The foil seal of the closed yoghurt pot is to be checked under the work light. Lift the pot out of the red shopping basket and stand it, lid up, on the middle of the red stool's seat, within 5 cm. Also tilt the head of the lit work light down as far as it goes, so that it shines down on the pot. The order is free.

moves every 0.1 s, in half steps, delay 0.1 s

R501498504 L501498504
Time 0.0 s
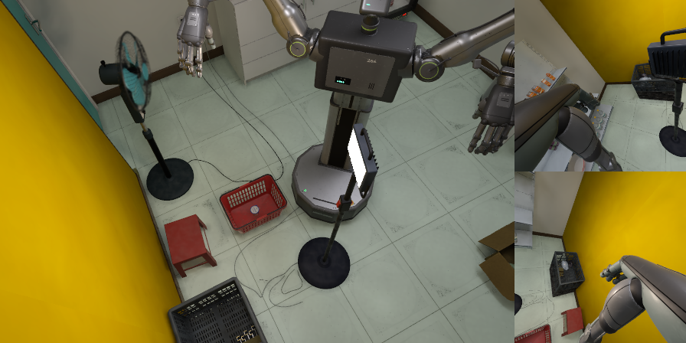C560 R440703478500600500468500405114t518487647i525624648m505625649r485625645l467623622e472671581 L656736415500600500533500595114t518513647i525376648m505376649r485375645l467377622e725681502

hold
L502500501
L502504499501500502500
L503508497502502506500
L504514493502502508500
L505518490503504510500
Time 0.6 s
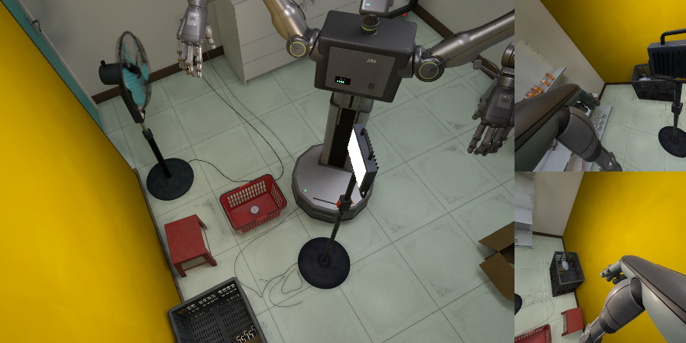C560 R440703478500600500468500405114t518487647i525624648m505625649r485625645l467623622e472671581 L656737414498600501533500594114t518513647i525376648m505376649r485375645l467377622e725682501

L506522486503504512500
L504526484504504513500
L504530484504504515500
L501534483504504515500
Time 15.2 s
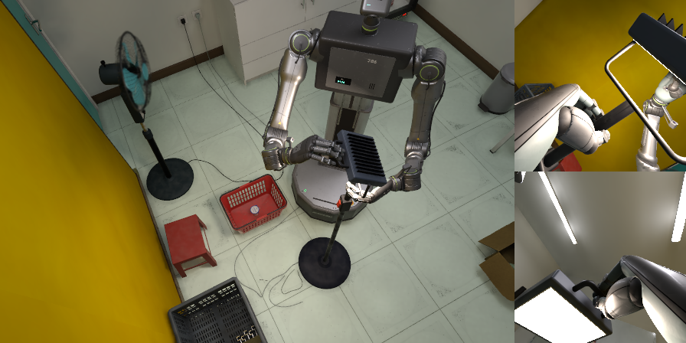C560 R551754411595513473514401502000t519551646i524564650m506567649r485570644l467561630e496830482 L571816413409501540540501591010t518460647i525432649m504431649r486428645l467428631e665861481

R488502503501502504500i500498499m500501500r500501500l500501500 L502500499t500501500i501500500m500499500
R488502503i499500500 Li501499500r500499500l500499500
R488500503t500500499i499501500m500500499r501501500l500502500 L502498501t500499499m500499499r500499500l500499500
R488500503501500502500t500500499i499498498m500500499r500502500l500503500 L502498501t500500499i500499499m500498499r500498500l500498500
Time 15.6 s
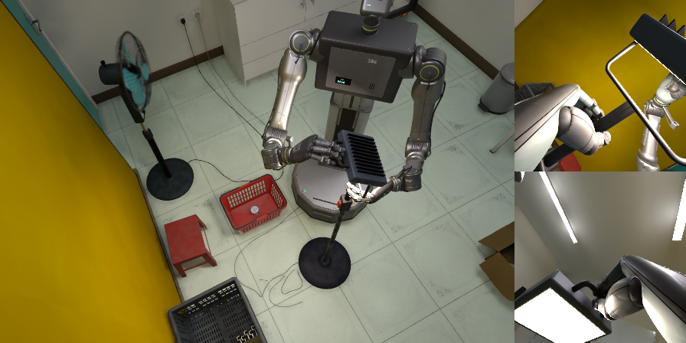C560 R550754411595514473516401502004t519548647i525569652m506570650r485571645l467562630e495830482 L572816413409500540540501591015t519463648i525430650m504429649r486427645l467427631e665861481

R491498505t500496500i500502498m500503499r500505500l500506500 L502498501t500503499i500494499m500494499r500495500l501496500
R489496505499500502500t499490500i500507495m500507498r500508500l500512500 L506498498t499508500i500488499m500491500r500492500l500491500
R470494511t499485500i501513494m499512498r500510500l500514500 L521498492t499512500i500486500m500489501r500490500l501490500
R449490519t499485501i501520496m499513500r500511500l498515500 L541498484t500512501i500488501m500489501r500489500l500489500
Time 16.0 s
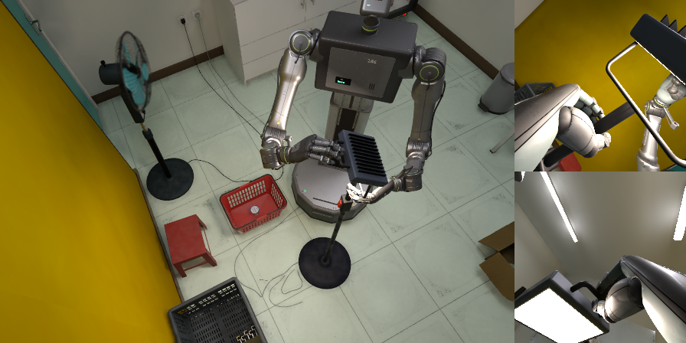C560 R549754411595515472517401501009t519545647i524570652m506574650r485575645l467566630e494829482 L572816413408500540540500592021t518465647i525427649m504426648r486423645l468424630e666860481

R425486528t500487501i501515500m499511501r500511500l500513500 L564498475t500511500i500490500m500489500r500489500l500488499
R408488535502500501500t500489501i500508502m500509501r500511500l501513500 L580498468t500510500i500491500m500489500r500489500l499488499
R400504543507506502500t500489500i500504502m500509500r500511500l501513500 L588498464t500510500i500490500m500489500r500489500l499488500
R400528552511512503500t500489500i500505501m500510500r500512500l500512500 L591498463t500511500i500489500m500489500r500489500l500490500
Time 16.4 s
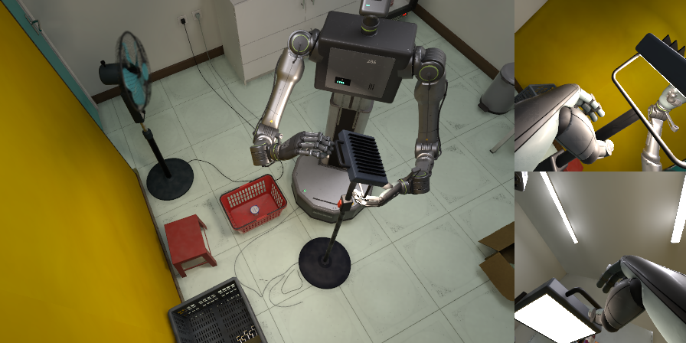C560 R538753414595516472517402502046t518527648i525591648m505589649r485590645l467586630e483827485 L581816409408500540540500592053t518480648i525410649m504410649r485408645l468407630e678857478

R413562559516520504500t500489500i500508501m500511500r500512500l500511500 L589498464i500491500m500491500r500492500l500492500
R430588566520524505500t500489500i500510500m500511500r500511500l500511500 L588498464t500504500l500495500
R445606568524528505500t500489500i500511500m500511500r500511500l500510499 L578498469l500498500
R453614568525530507500t500488500i500511500m500511500r500511500l500509498 L566498475
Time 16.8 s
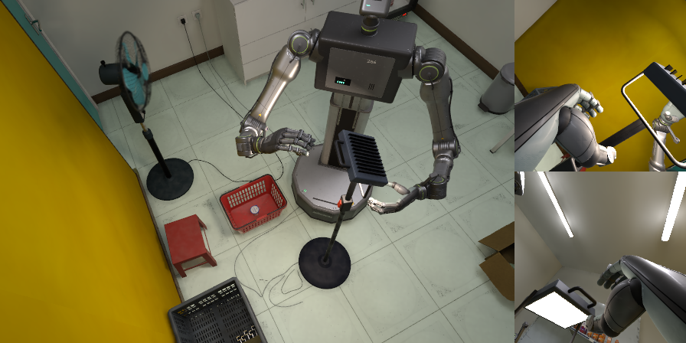C560 R523761422591521465519402492070t518513648i525599649m505602649r485605645l467602630e469831502 L596816402408500540540500592074t518491648i525398649m504398649r485397645l467395630e695850474

R454616565527530507500t500490500i500509500m500509500r500509500l500508497 L541498484
R454616565527530507500m500505500r500505500 L521498492
R452616566527530507500m500501500r500501500
R452616566525532507500i500501500m500499500r500498500
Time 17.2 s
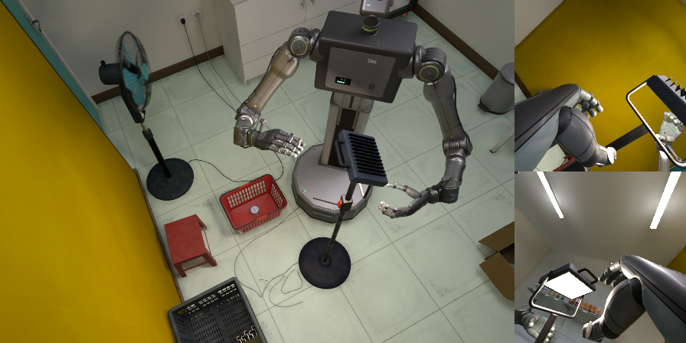C560 R515780432583530453520406474094t518501648i525610649m505614649r485616645l467612628e462840528 L604816398408500540540500592075t518491648i525398649m504398649r485397645l467395630e703845472

R454616565525532507500m500498500r500497500
R456616565525532507500r500497500
R456616565527530507500r500498500
R456616565528530509500
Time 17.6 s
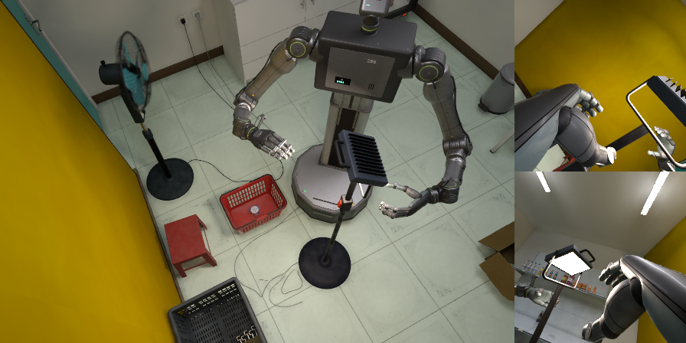C560 R507800442572541444517411457094t517500648i525611649m505612649r485614645l467614627e460843554 L604816398408500540540500592075t518491648i525398649m504398649r485397645l467395630e703845472

R456616563528530509500
R456616563528530509500
R458614562527530507500
R458614562526532509500
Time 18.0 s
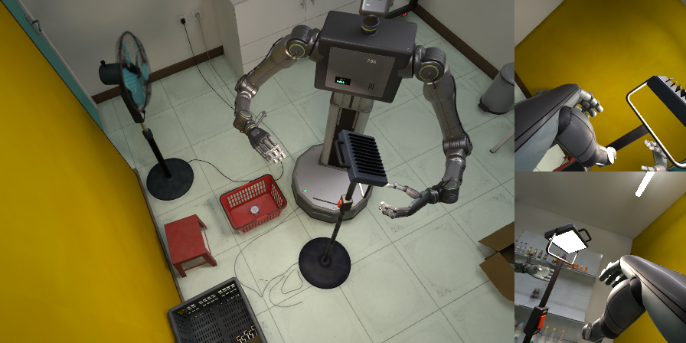C560 R499820452560553440512420442094t518500648i525611649m505612649r485613645l467614627e461842577 L604816398408500540540500592075t518491648i525398649m504398649r485397645l467395630e703845472

R458614562526532509500
R458616562526532509500
R458616562527532507500
R455616561527532507500
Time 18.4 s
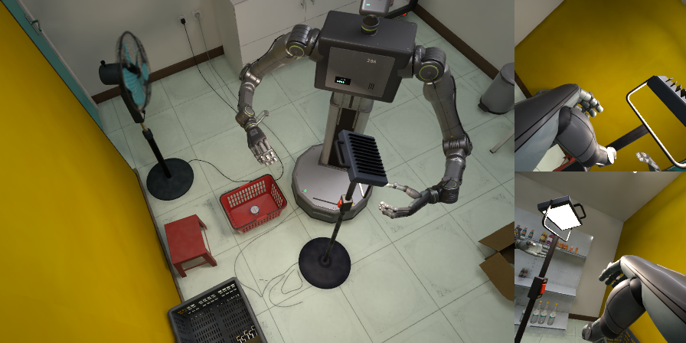C560 R491840462547564439503430429094t518500648i525611649m505612649r485613645l467614627e467841594 L604816398408500540540500592075t518491648i525398649m504398649r485397645l467395630e702845472

R455616561528532509500
R455616561528530509500
R457616560528530509500
R457616560528532509500
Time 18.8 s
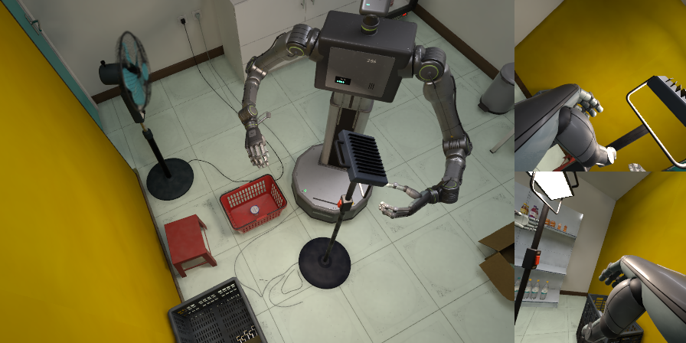C560 R484857470535573441493440421094t518500648i525611649m505612649r485613645l467614627e475841607 L604816398408500540540500592075t518491648i525398649m504398649r485397645l467395630e702845472

R457616558528532509500
R457618558528532509500
R457618558528532509500
R457618558528532509500
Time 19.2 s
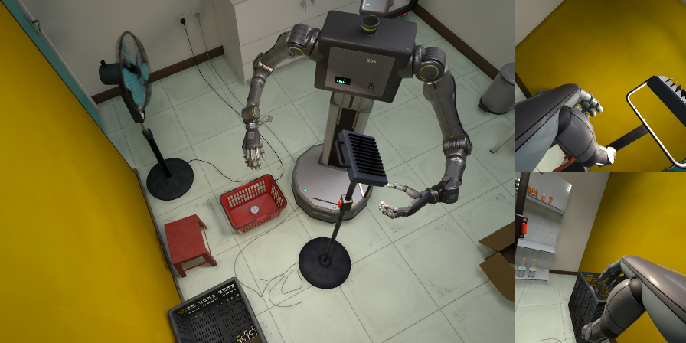C560 R476877480522583448481452415094t518500648i525611649m505612649r485613645l467614627e485842613 L604816398408500540540500592075t518491648i525398649m504398649r485397645l467395630e702845472

R455618559528532509500
R457616558528532509500
R457616558528532509500
R456618556528532509500
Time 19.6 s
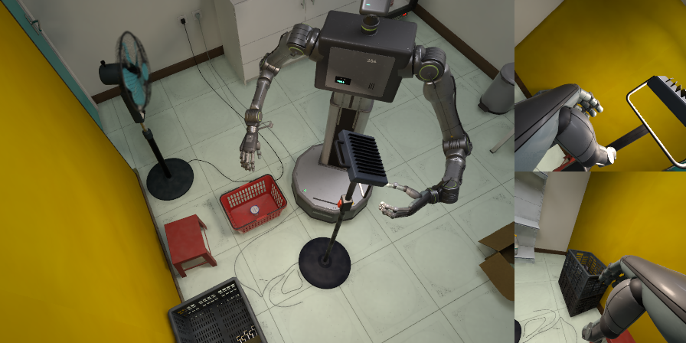C560 R468897489510591459467464413094t518500648i525611649m505612649r485613645l467614627e494845615 L604816398408500540540500592075t518491648i525398649m504398649r485397645l467395630e702845472

R456618556528532509500
R455618555528532509500
R455614555526530509500
R459608552525528507500
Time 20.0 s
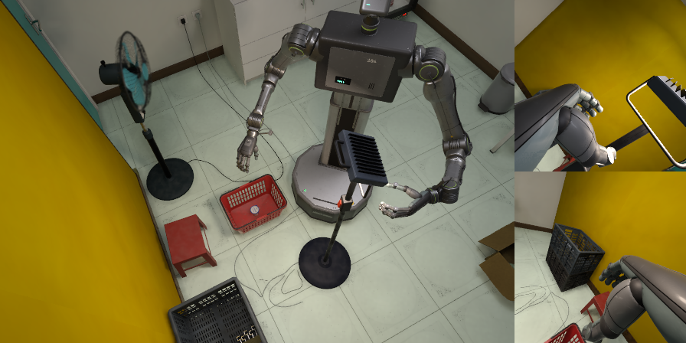C560 R459919501499597474451477416094t518500648i525611649m505612649r485613645l467614627e501849613 L604816398408500540540500592075t518491648i525398649m504398649r485397645l467395630e702845472

R465590544521524507500
R472570533516520506500
R483542520
hold
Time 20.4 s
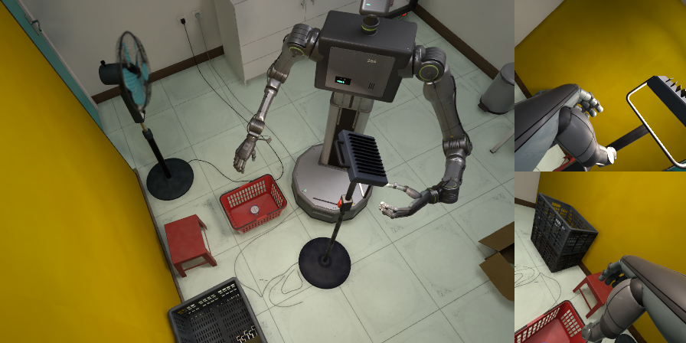C560 R453935509493599487440485422094t518500648i525611649m505612649r485613645l467614627e504852608 L604816398408500540540500592075t518491648i525398649m504398649r485397645l467395630e702845472

hold
hold
hold
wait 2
R501500498 L502500501
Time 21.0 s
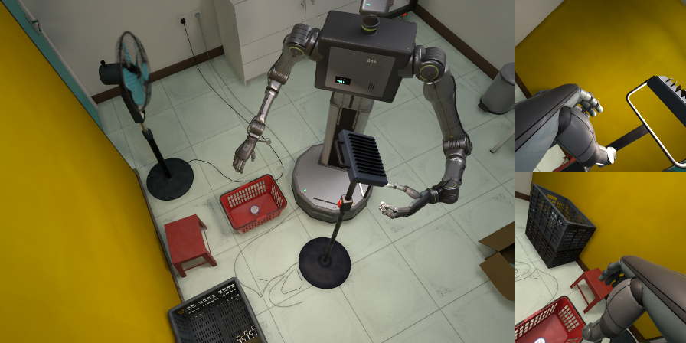C560 R452938510491599489438486423094t518500648i525611649m505612649r485613645l467614627e505853607 L604816398408500540540500592075t518491648i525398649m504398649r485397645l467395630e702845472

hold
hold
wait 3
R501504502 L501502502
R501510502e501512498 L501510502e498512499
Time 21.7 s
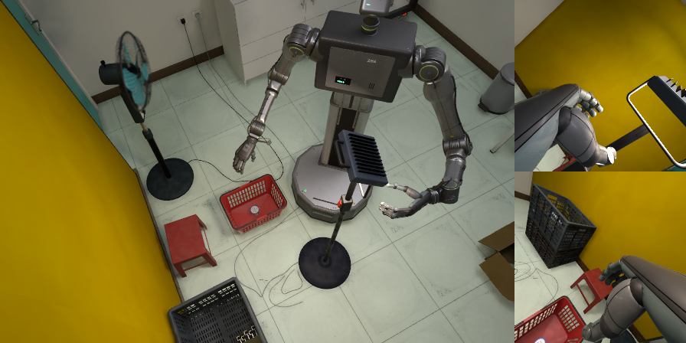C560 R452938509491599489438486423094t518500648i525611649m505612649r485613645l467614627e505853606 L605816398408500540540500592075t518491648i525398649m504398649r485397645l467395630e702845472

R501518502e501522498 L501518502e499522498
R500528500e500532500 L501528502e499532498
R501536502e500540500 L501534502e499538496
R501544502e499548498 L501542502e499546498
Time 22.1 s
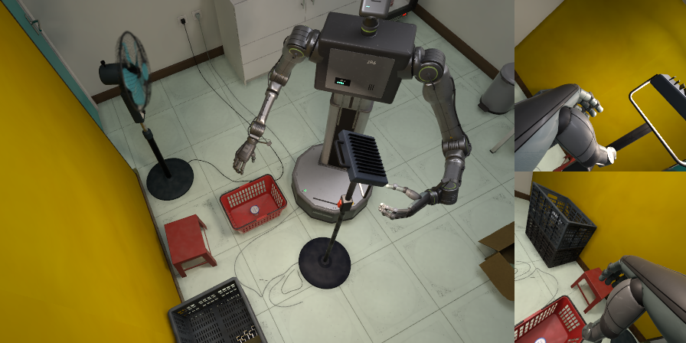C560 R452940509491599489438486423094t518500648i525611649m505612649r485613645l467614627e505856606 L605818398408500540540500592075t518491648i525398649m504398649r485397645l467395630e702847472

R501552502e501554498 L501550502e498552499
R501558502e501556496 L501558502e496556501
R500562500e502558493 L501564502e495558504
R500560500e502558493 L501562504e495558504
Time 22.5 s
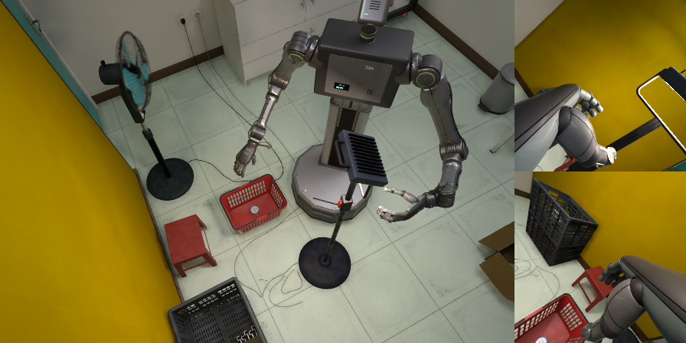C560 R452949509491599489438486423094t518500648i525611649m505612649r485613645l467614627e505864606 L605827398408500540540500592075t518491648i525398649m504398649r485397645l467395630e702855472

R500560500e501558496 L501560504e496558501
R501556502e499556498 L501554504e498556499
R501554502e499556498 L501552502e498556499
R501552502e500556500 L501552502e497554497
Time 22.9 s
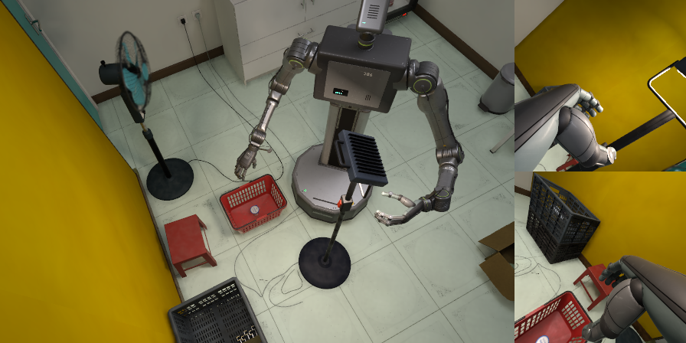C560 R452959509491599489438486423094t518500648i525611649m505612649r485613645l467614627e505874605 L605837398408500540540500592075t518491648i525398649m504398649r485397645l467395630e702865473

R501554502e499556498 L501552502e498556499
R501552502e500556500 L501552502e499554498
R501554502e499556498 L501552502e498556499
R501552502e500556500 L501552502e499554498
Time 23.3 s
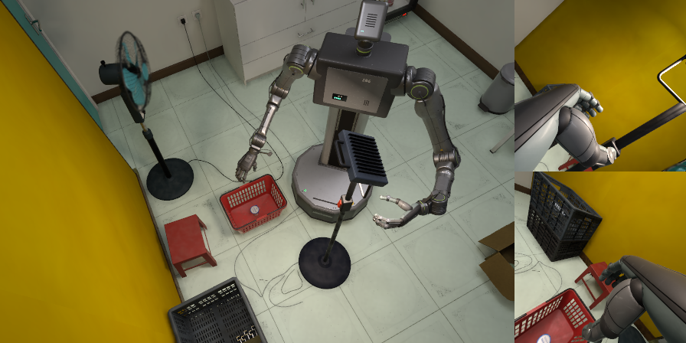C560 R452968509491599489438486423094t518500648i525611649m505612649r485613645l467614627e505882605 L605846398408500540540500592075t518491648i525398649m504398649r485397645l467395630e702874472

R501554502e499556498 L501554502e498556499
R501554502e499556498 L501554502e498556499
R501552502e499556498 L501552502e498556499
R500554500e499556498 L501554502e498556499
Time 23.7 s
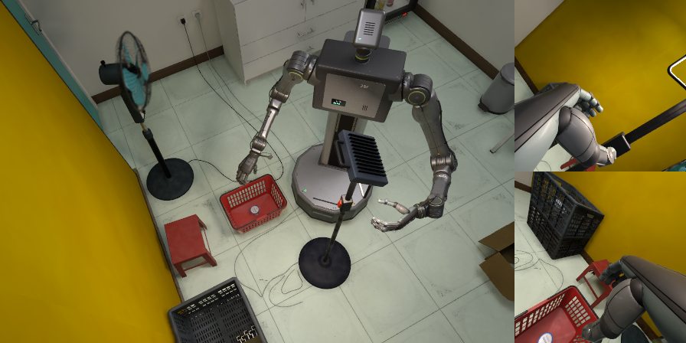C560 R452976509491599489438486423094t518500648i525611649m505612649r485613645l467614627e506891606 L605854398408500540540500592075t518491648i525398649m504398649r485397645l467395630e702883472

R500554500e499556498 L501554502e498556499
R500554500e499556498 L501552502e498556499
R501552502e499556498 L499552504e499554498
R501552502e500554500 L499550504e499554498
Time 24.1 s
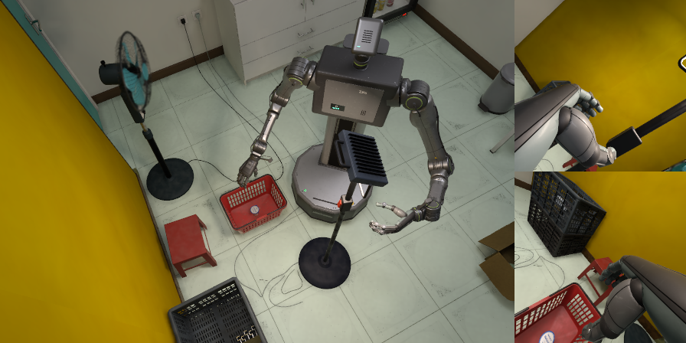C560 R452986509491599489438486423094t518500648i525611649m505612649r485613645l467614627e505901605 L605864398408500540540500592075t518491648i525398649m504398649r485397645l467395630e702892472

R501554502e499556498 L501554502e498556499
R501554502e499556498 L501554502e499556498
R500554500e499556498 L501554502e499556498
R500554500e499556498 L501554502e499556498
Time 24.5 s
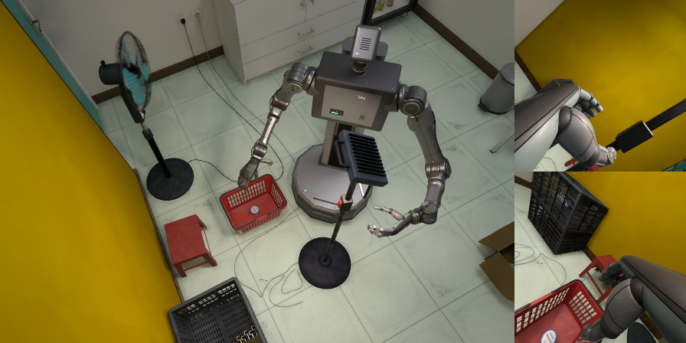C560 R452995509491599489438486423094t518500648i525611649m505612649r485613645l467614627e506910606 L605873398408500540540500592075t518491648i525398649m504398649r485397645l467395630e702901472

R501552502e499556498 L501552502e499554498
R501554502e499556498 L501554502e499554498
R501552502e500554500 L501550502e499554498
R500554500e499556498 L501552502e499554498
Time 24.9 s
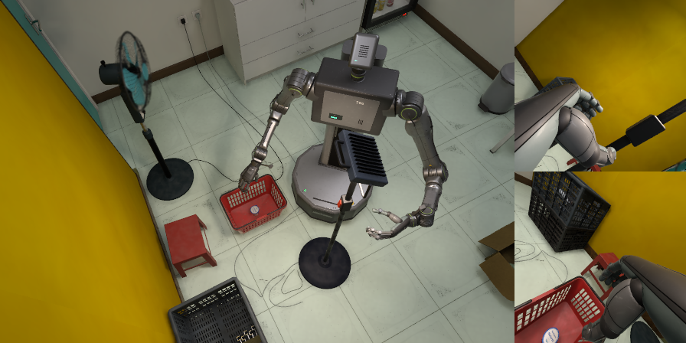C560 R452999509491599489438486423094t518500648i525611649m505612649r485613645l467614627e506919606 L605882398408500540540500592075t518491648i525398649m504398649r485397645l467395630e702910472

R500554500e499556498 L501552502e499554498
R500554500e499556498 L501554502e499556498
R501554502e499556498 L501554502e498556499
R501552502e500556500 L501552502e499554498
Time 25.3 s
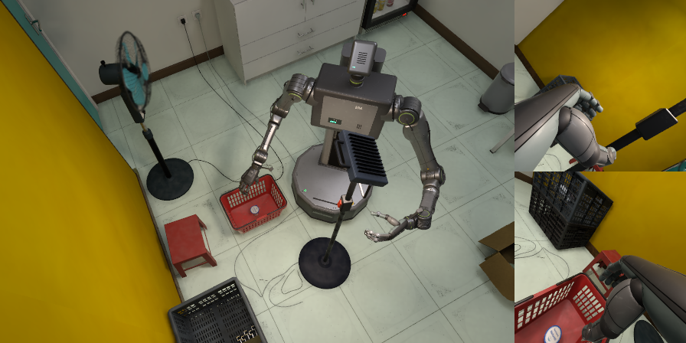C560 R452999509491599489438486423094t518500648i525611649m505612649r485613645l467614627e506928605 L605891398408500540540500592075t518491648i525398649m504398649r485397645l467395630e702919472

R501552502e500556500 L501552502e499554498
R500554500e499556498 L501554502e498556499
R500556500e499556498 L501554502e498556499
R500554500e499556498 L501554502e498556499
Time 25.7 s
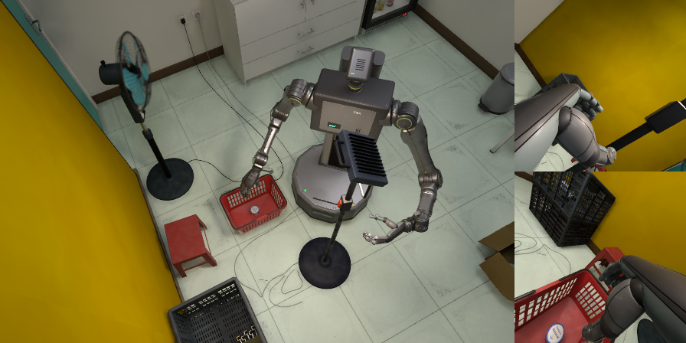C560 R452999509491599489438486423094t518500648i525611649m505612649r485613645l467614627e506937606 L605900398408500540540500592075t518491648i525398649m504398649r485397645l467395630e702928472

R501554502e500556500 L501552502e499556498
R501550502e498556501 L501550502e499554498
R499546502e499554502 L501546502e501552496
R498538501e497550503 L501538502e502548493
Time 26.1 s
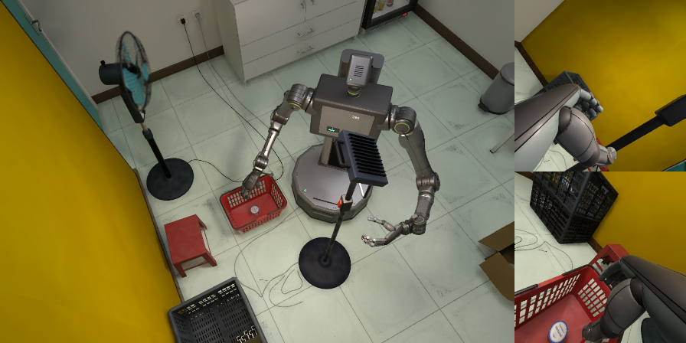C560 R452999509491599489438486423094t518500648i525611649m505612649r485613645l467614627e506946606 L605908398408500540540500592075t518491648i525398649m504398649r485397645l467395630e702937472

R500530500e499540502 L501530502e501538496
R500522500e500528500 L501522502e501526496
R501514502e501516498 L501514502
hold
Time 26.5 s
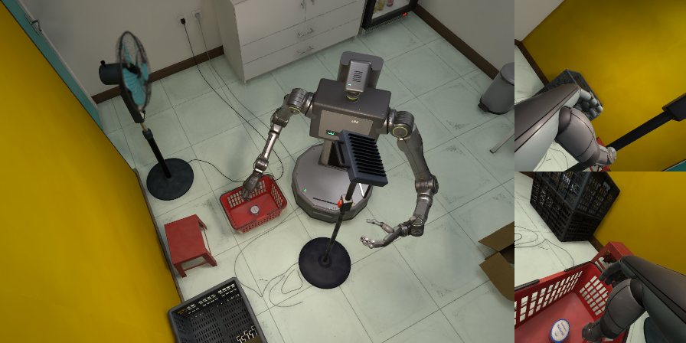C560 R452999509491599489438486423094t518500648i525611649m505612649r485613645l467614627e505953606 L605914398408500540540500592075t518491648i525398649m504398649r485397645l467395630e703944472

hold
hold
hold
R500502500 L500502500
R500510500e499512498 L500508500e499510498
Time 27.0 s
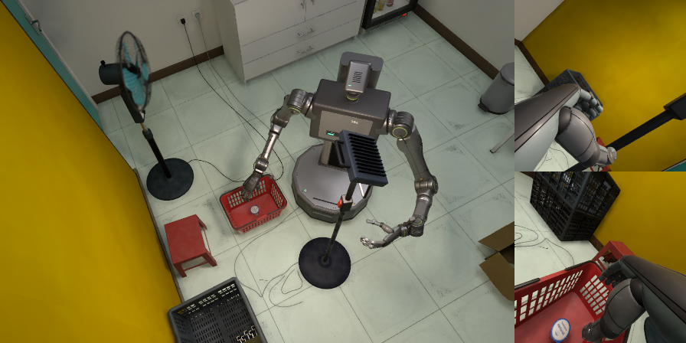C560 R452999509491599489438486423094t518500648i525611649m505612649r485613645l467614627e505953606 L605916398408500540540500592075t518491648i525398649m504398649r485397645l467395630e702944472

R500522500e499524498 L501520502e499524498
R500536500e499540498 L501534502e499538498
R500548500e501550498 L501548502e498548501
R500560500e503556495 L501560502e497556503
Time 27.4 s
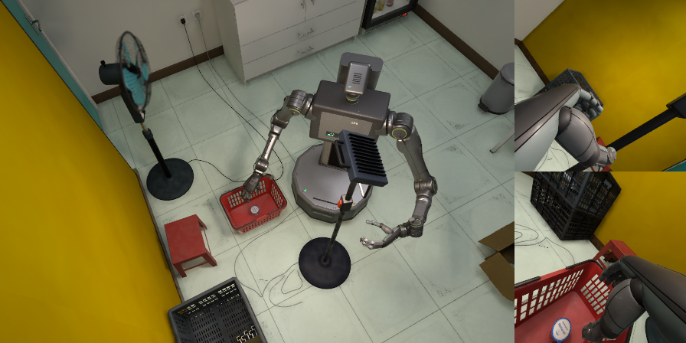C560 R452999509491599489438486423094t518500648i525611649m505612649r485613645l467614627e505956606 L605919398408500540540500592075t518491648i525398649m504398649r485397645l467395630e702947472

R500566500e502558493 L501566502e495560504
R501562502e501558496 L501562502e496558501
R501556502e501556498 L501556502e498556499
R501554502e502556499 L501554502e498556499
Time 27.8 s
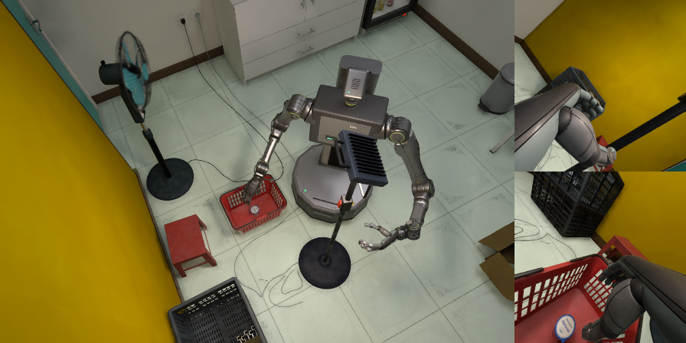C560 R452999509491599489438486423094t518500648i525611649m505612649r485613645l467614627e505966605 L605929398408500540540500592075t518491648i525398649m504398649r485397645l467395630e702957472

R500554500e499556498 L501554502e498556499
R500552500e500556500 L501552502e499556498
R500552500e500556500 L501552502e499556498
R501554502e500556500 L501552502e499556498
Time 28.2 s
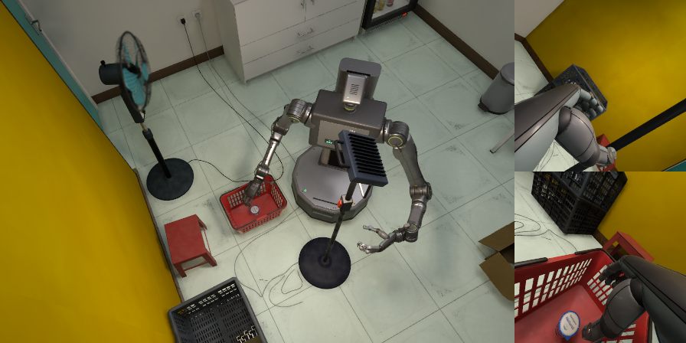C560 R452999509491599489438486423094t518500648i525611649m505612649r485613645l467614627e505975605 L605938398408500540540500592075t518491648i525398649m504398649r485397645l467395630e702966472

R501556502e501556498 L500554500e498556499
R500556500e501556498 L500554500e498556499
R500554500e499556498 L501554502e498556499
R500552500e500556500 L501552502e499556498
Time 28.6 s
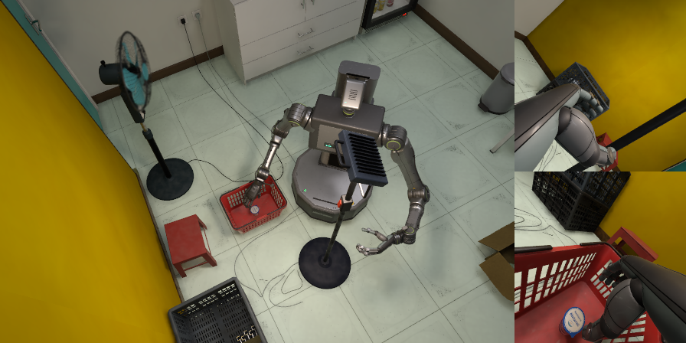C560 R452999509491599489438486423094t518500648i525611649m505612649r485613645l467614627e506984606 L605947398408500540540500592075t518491648i525398649m504398649r485397645l467395630e702975472

R500554500e499556498 L501554502e498556501
R500554500e499556498 L501554502e498554499
R500554500e499554498 L501552502e498554499
R500552500e500554500 L501552502e499554498
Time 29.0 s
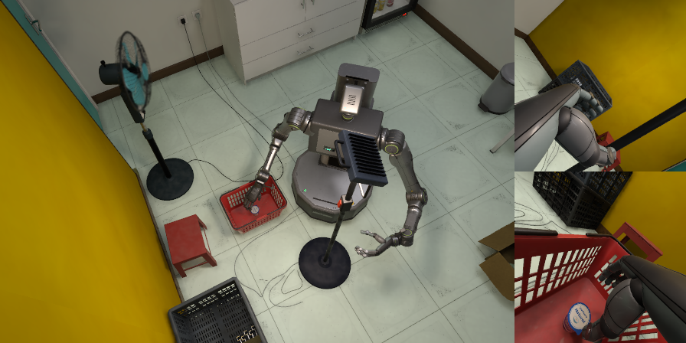C560 R452999509491599489438486423094t518500648i525611649m505612649r485613645l467614627e505993605 L605955398408500540540500592075t518491648i525398649m504398649r485397645l467395630e702984472

R501546502e499554502 L501546502e501552496
R501538502e498550507 L500538500e502548493
R501524502e499534504 L500524500e502534493
hold
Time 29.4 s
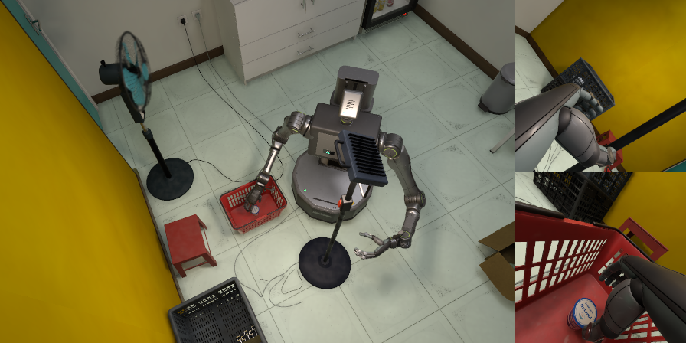C560 R452999509491599489438486423094t518500648i525611649m505612649r485613645l467614627e505999606 L605964398408500540540500592075t518491648i525398649m504398649r485397645l467395630e702993472

L501502502
hold
hold
R496518501500506500500t500502500i500498500m500499500l500499501
R493538504500512500500t500505500i500494500m500495500r500496500l501496502
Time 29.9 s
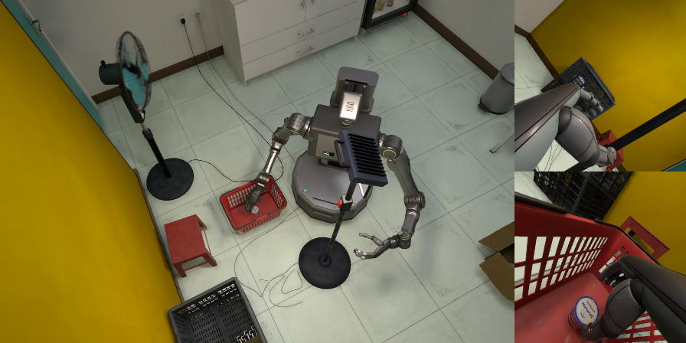C560 R452999510491599489438486423094t518500648i525611649m505612649r485613645l467614627e505999606 L605966398408500540540500592075t518491648i525398649m504398649r485397645l467395630e702995472

R491558505500514500500t500505500
R493568504500514500500t500505500i500494500m500495500r500496500
R497570503t500505500i500494500m500495500r500496500l500497501
R501568502t500505500i500494500m500495500r500496500l499495501
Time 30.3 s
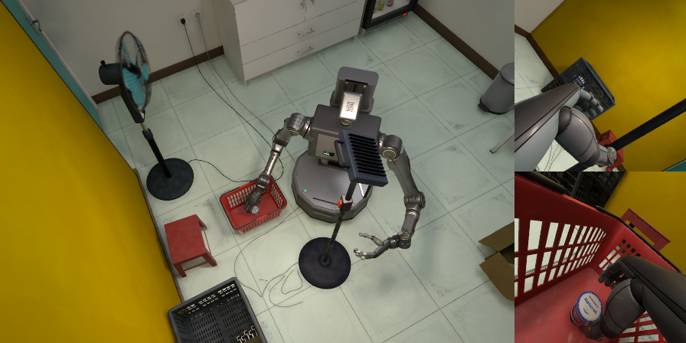C560 R451999510491599490433486427085t518504648i525606649m505608649r485609645l468609629e507999602 L605966398408500540540500592075t518491648i525398649m504398649r485397645l467395630e702995472

R501562502t500505500i500494500m500495500r500496500l499496500
R502552499t500505500i500494500m500495500r500495500l499498500
R502534499t500505500i500495500m500495500r500495500l499502498
Rt500504500i500495500m500495500r500495500
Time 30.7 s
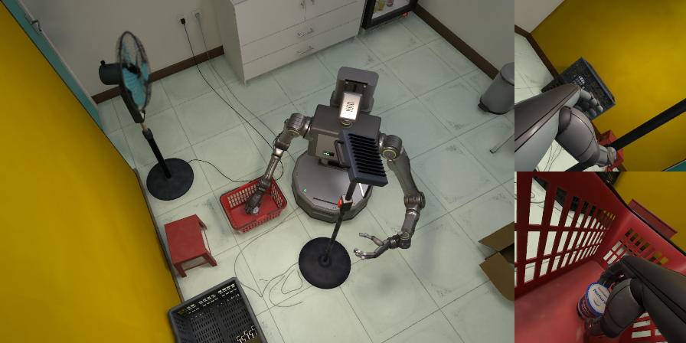C560 R451999510491599490431486429073t518510648i525599649m505602649r485605645l468600632e507999596 L605966398408500540540500592075t518491648i525398649m504398649r485397645l467395630e702995472

Rt500504500i500495500m500495500r500495500
Rt500504500i500495500m500495500r500495500l500499499
Rt500504500i501500500m500495500r500495500l500494500
Rt500504500i500502500m500495500r500495500
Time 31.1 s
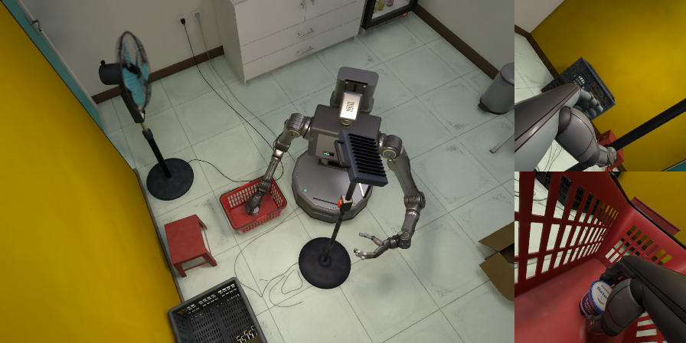C560 R451999510491599490431486429060t518516648i525592649m505595649r485598645l467602630e507999594 L605966398408500540540500592075t518491648i525398649m504398649r485397645l467395630e702995472

Rt500499500m500495500r500495500l500494500
Rm500499500r500495500l500494500
Rt500504500i500497500r500494500l500494500
Rt501509499i500495500m500499499
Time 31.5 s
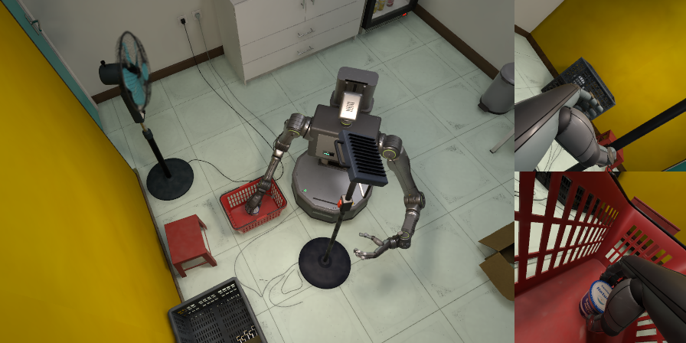C560 R451999510491599490431486429059t518516648i525594649m505591649r485591645l467594630e507999594 L605966398408500540540500592075t518491648i525398649m504398649r485397645l467395630e702995472

hold
Rt500508499i500495499m500496499r500498500l500498500
R498486501
R496464499
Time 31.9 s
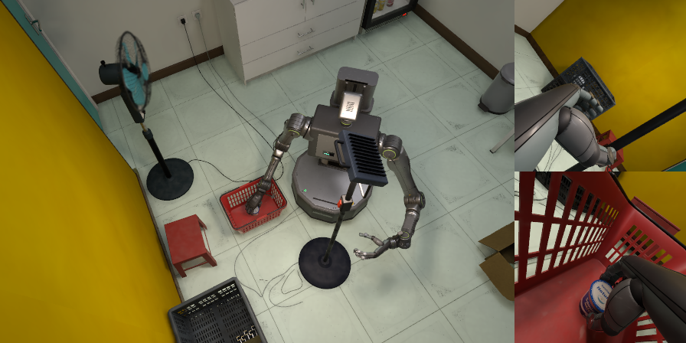C560 R451999510491599490431486429055t518519648i525592649m505592649r485587645l467590630e507999594 L605966398408500540540500592075t518491648i525398649m504398649r485397645l467395630e702995472

R485434498499502502500i500496500
R471406494t500508499
R453388489497504503500
R437382485496506501500
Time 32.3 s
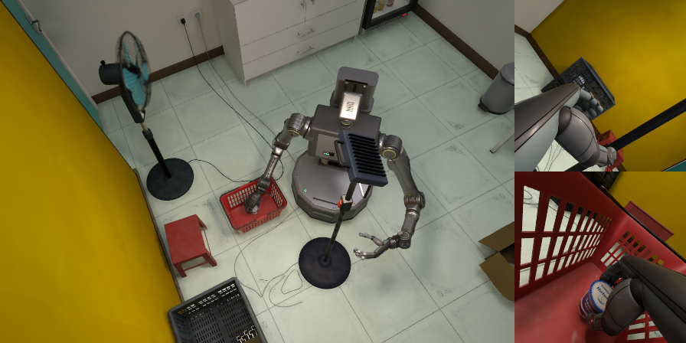C560 R449999510490599490431485429055t518519648i525591649m505591649r485586645l467588630e506999599 L605966398408500540540500592075t518491648i525398649m504398649r485397645l467395630e702995472

R430380481496506501500
R429378479496506501500
R437372477496504501500
R447368476494504502500
